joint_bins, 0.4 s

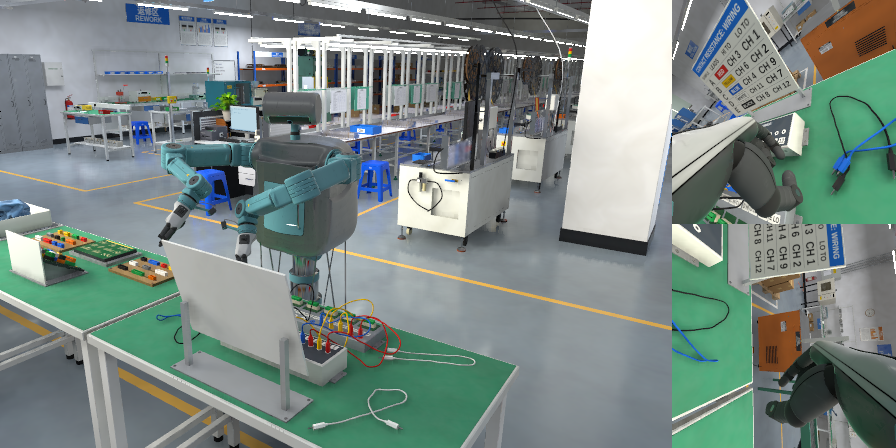R joints 99 33 -105 107 39 -75 45, 556 -162 260, 28 -50 -82, 87 50 -1, 14, tips 15 26 124, 15 67 125, 6 44 74. L joints 94 10 -116 108 58 -95 142, 426 71 152, 0 1 -100, -78 -63 0, 11, tips 17 -29 106, 18 -65 108, 6 -44 75. Torso joints 381. Base. Camera 1637 1279 832, -79 -54 -28, -57 82 1

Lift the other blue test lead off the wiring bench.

128 125 129 123 130 129 126 39 128 128 128 128 128 128 128 128 128 81 126 126 98 85 134 123 31 128 128 128 128 128 128 128 128 128 128 128 128 128
